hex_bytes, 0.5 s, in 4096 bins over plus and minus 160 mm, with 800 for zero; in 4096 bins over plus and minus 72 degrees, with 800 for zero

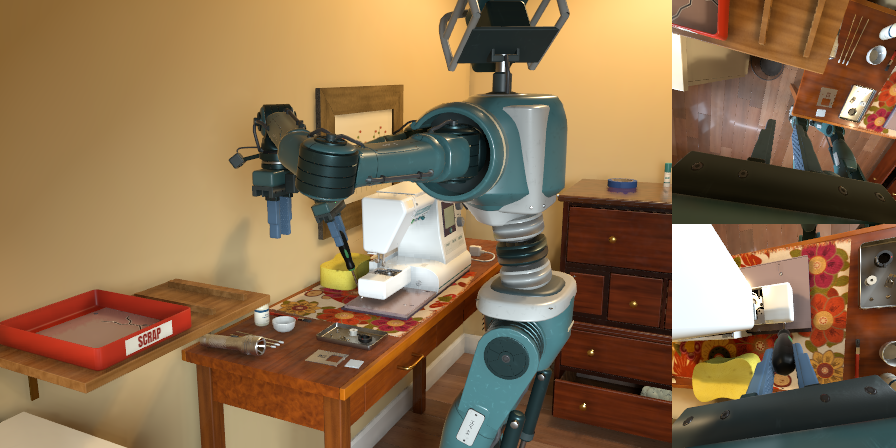R 8 433 1813, 33 95 2, -34 14 -93, 25. L -112 287 1286, 0 100 1, 48 0 88, 24. Base. Camera 1382, 0 21 98, 100 2 0

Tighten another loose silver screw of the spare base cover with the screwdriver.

7F68178077FD7FDE98FF5800800800800800800C65800800800
